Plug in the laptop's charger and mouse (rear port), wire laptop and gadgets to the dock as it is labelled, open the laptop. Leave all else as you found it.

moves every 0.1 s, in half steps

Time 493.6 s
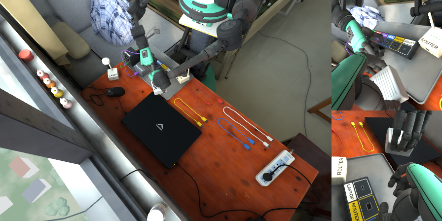C566 R479700407538592501503499400020t517523606i517571608m506544575r490541566l479539559e442680510 L488688370501600500530500405069t516491625i521407625m504406625r488406621l472411609e560624387

B511539501
B512544501
B514550501
B515555501
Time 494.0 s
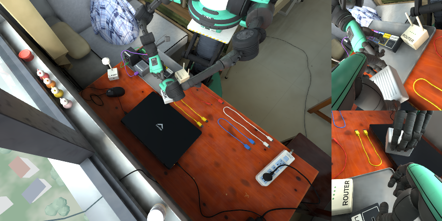C566 R495700391538592501503499400020t517523606i517571608m506544575r490541566l479539559e456680497 L503688354501600500530500405069t516491625i521407625m504406625r488406621l472411609e573624374

Lt503441476 B517559501
B517562501
B518566502
B519568502
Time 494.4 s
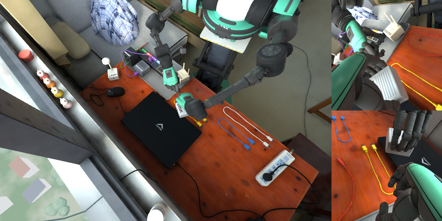C566 R515700371538592501504499400020t517523606i517571608m506544575r490541566l479539559e475680477 L524688334501600500530500405069t515491625i521407625m504406625r488406621l472411609e593624355

B520570502
B520571501
B520572501
B520572502
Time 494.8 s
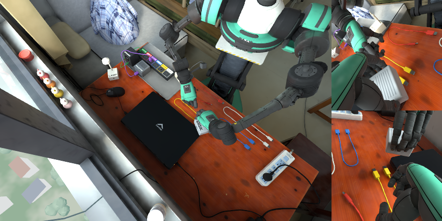C566 R537700349538593501504500400020t517523606i517571608m506544575r490541566l479539559e497680454 L546688312501600500531500405069t515491625i521407625m504406625r488406621l472411609e615624333

B520572502
B519570502
B519567501
B518564502
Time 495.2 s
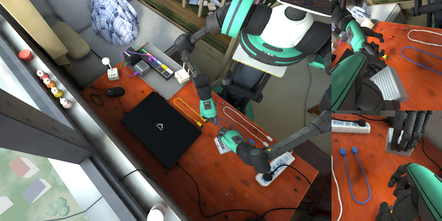C566 R560700327538593501505500400020t517523606i517571608m506544575r490541566l479539559e518680432 L569688290501600501531500405069t515491625i521407625m504406625r488406621l472411609e638624311

B517562501
B516558501
B515553501
B513548502
